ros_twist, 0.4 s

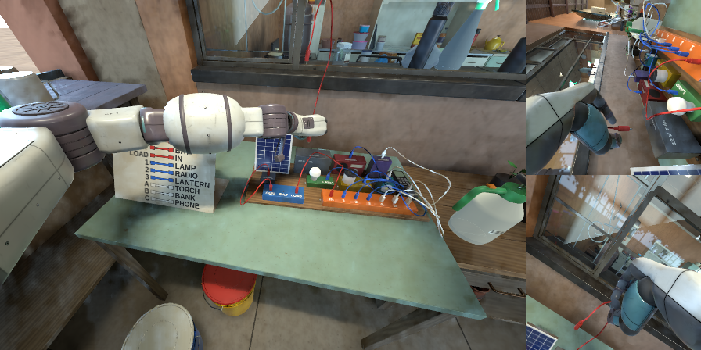R 892 -59 604, 29 -1 -96, 96 1 29, 0, tips 24 48 134, 28 64 136, 9 56 80. L 887 -73 233, 80 -5 -60, -13 96 -25, 11, tips 21 -36 153, 23 -80 155, 9 -54 93. Base. Camera 230 12 585, 75 10 -66, 14 -99 0

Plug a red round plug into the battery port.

right_twist: {linear: {x: 0.000, y: 0.000, z: 0.000}, angular: {x: 0.00, y: 0.00, z: 0.00}}
right_gripper: {position: 0.000}
right_thumb: {thumb_x: 0.000, thumb_y: 0.000, thumb_z: 0.000}
right_index: {index_x: 0.000, index_y: 0.000, index_z: 0.000}
right_middle: {middle_x: 0.000, middle_y: 0.000, middle_z: 0.000}
left_twist: {linear: {x: -0.001, y: 0.001, z: -0.001}, angular: {x: 0.00, y: 0.00, z: 0.00}}
left_gripper: {position: 0.011}
left_thumb: {thumb_x: 0.000, thumb_y: 0.000, thumb_z: 0.000}
left_index: {index_x: 0.000, index_y: 0.000, index_z: 0.000}
left_middle: {middle_x: 0.000, middle_y: 0.000, middle_z: 0.000}
cmd_vel: {linear: {x: 0.000, y: 0.000}, angular: {z: 0.000}}
